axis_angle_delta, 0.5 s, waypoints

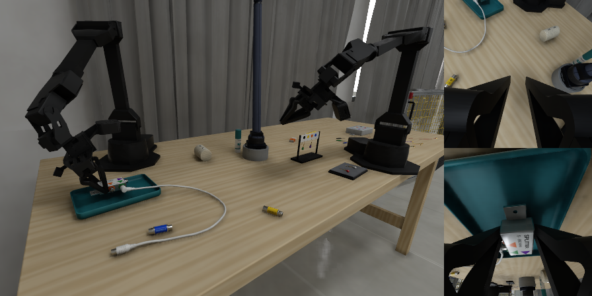R 328 -427 35, -25 36 -90, -82 -57 0, 35. L 205 43 183, -16 -63 -76, -99 14 9, 19. Camera 837 -145 294, -96 2 -29, 1 100 2

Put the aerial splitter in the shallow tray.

right position: 0.0 -0.4 -1.7; rotation: -0.79 0.09 0.61 1.0; gripper: 3.1
left position: 0.0 0.0 0.0; rotation: 0.80 0.01 0.60 0.8; gripper: 1.9
